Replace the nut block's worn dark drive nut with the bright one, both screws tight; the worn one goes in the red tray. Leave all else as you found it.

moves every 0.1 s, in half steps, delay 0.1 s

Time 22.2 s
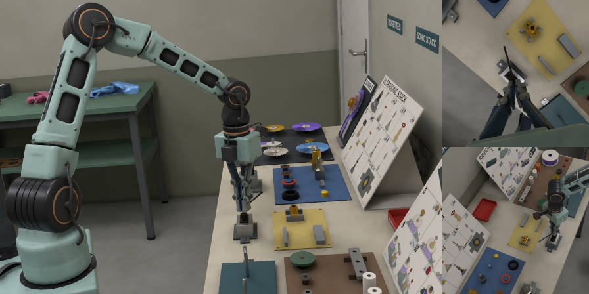C519 R499649562500600501583500444003e429534536

R500504500500478500500
R499502502500458500500
R499500502500446500500
R499500502502462501500
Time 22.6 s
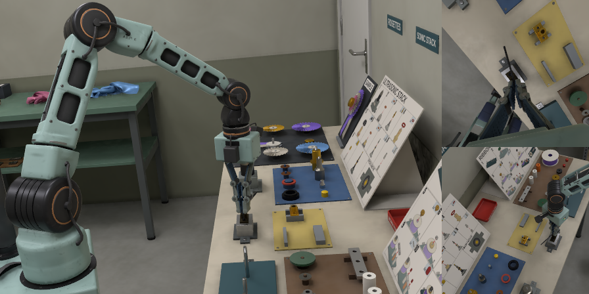C519 R499650562500600500594500465003e430533535

hold
hold
hold
R500500500501472498500
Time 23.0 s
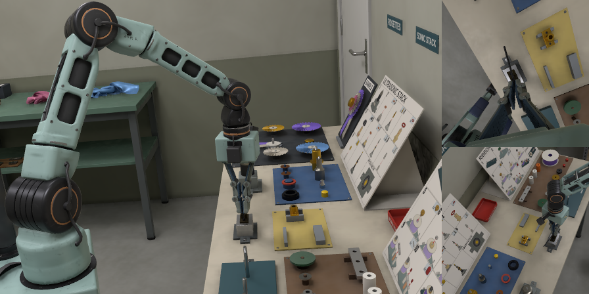C519 R499650562500600500597500475003e431533534

R498500499500442500500
R496500499500416500500
R496500499502400501500
R497500497502390501500
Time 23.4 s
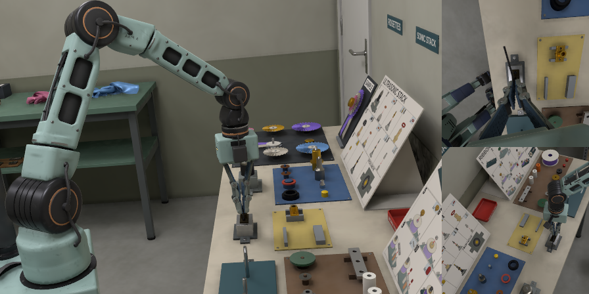C519 R499650562501600500597499523003e432532531

R497500497501390502500
R497500495499390502500
R499500496500390500500e508498486
R499500496500392500500
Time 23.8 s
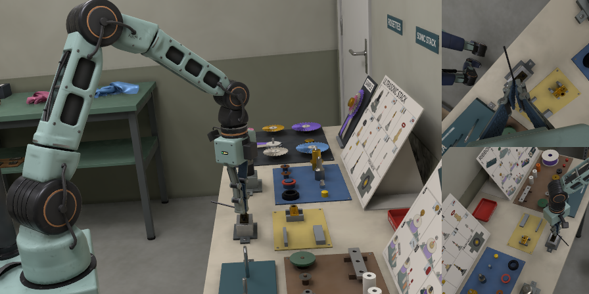C519 R498650561500600500539500592003e435530525

R499500496500390500500
R501500496499390502500
R502500494499388502500
R503500497500390500500
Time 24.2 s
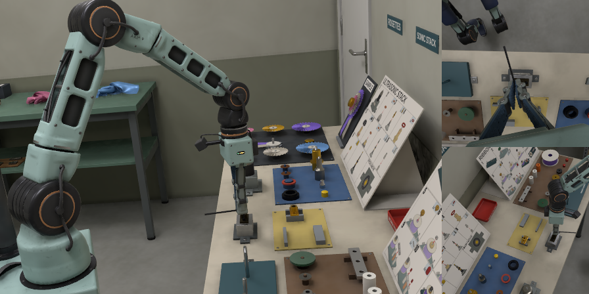C519 R498650560500600500468500595003e437530522

R503500497500390500500
R505500497500390500500
R505500497500388500500
R504500499500388500500
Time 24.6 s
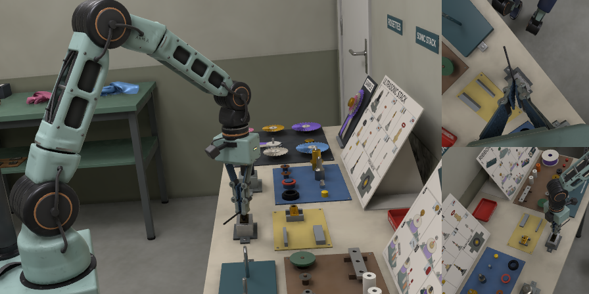C519 R499650560500600500408500540003e440530518

R504500499500390500500
R504500501500390500500
R504500501501390498500
R504500501501390498500
